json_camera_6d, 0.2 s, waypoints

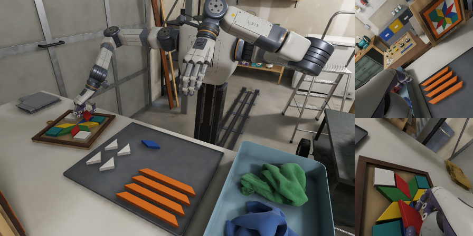R -459 -12 1066, -3 86 51, -74 33 -59, 21, tips 17 22 107, 17 70 108, 6 45 63, -10 43 56, -22 42 51. L 43 -107 660, -3 86 52, 45 -45 77, 96, tips 15 12 123, 21 -106 124, 4 -106 125, -13 -107 122, -28 -104 102. Base. Camera 608, 3 -86 -52
{"right": {"position": [-0.459, -0.012, 1.066], "rotation": [0.676, 0.392, -0.624, -0.737, 0.331, -0.590], "gripper": 0.021, "thumb": [0.017, 0.022, 0.107], "index": [0.017, 0.070, 0.108], "middle": [0.006, 0.045, 0.063], "ring": [-0.010, 0.043, 0.056], "little": [-0.022, 0.042, 0.051]}, "left": {"position": [0.043, -0.107, 0.660], "rotation": [-0.892, -0.256, 0.372, 0.451, -0.450, 0.770], "gripper": 0.096, "thumb": [0.015, 0.012, 0.123], "index": [0.021, -0.106, 0.124], "middle": [0.004, -0.106, 0.125], "ring": [-0.013, -0.107, 0.122], "little": [-0.028, -0.104, 0.102]}, "base": [0.000, 0.000, 0.000]}

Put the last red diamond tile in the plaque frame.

{"right": {"position": [-0.495, -0.012, 1.075], "rotation": [0.595, 0.425, -0.682, -0.803, 0.287, -0.522], "gripper": 0.006, "thumb": [0.017, 0.034, 0.103], "index": [0.019, 0.057, 0.102], "middle": [0.006, 0.045, 0.063], "ring": [-0.010, 0.043, 0.056], "little": [-0.021, 0.042, 0.051]}, "left": {"position": [0.043, -0.107, 0.660], "rotation": [-0.892, -0.256, 0.373, 0.451, -0.451, 0.770], "gripper": 0.096, "thumb": [0.015, 0.012, 0.123], "index": [0.021, -0.106, 0.124], "middle": [0.004, -0.106, 0.125], "ring": [-0.013, -0.107, 0.122], "little": [-0.028, -0.104, 0.102]}, "base": [0.000, 0.000, 0.000]}
